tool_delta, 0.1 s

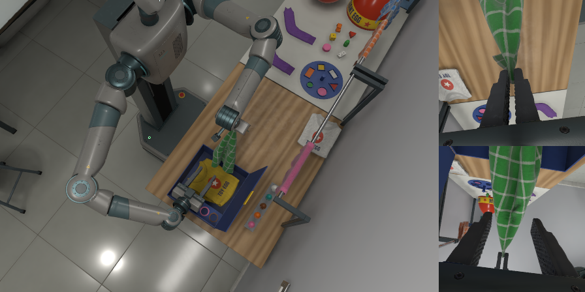R -39 1316 284, 51 38 77, -83 0 55, 59. L 91 1216 478, 20 94 29, -83 0 55, 8. Base. Camera 1586, 1 95 30, 100 -1 0

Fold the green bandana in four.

R487500528500487500500 L466500503499491499496 B500500500
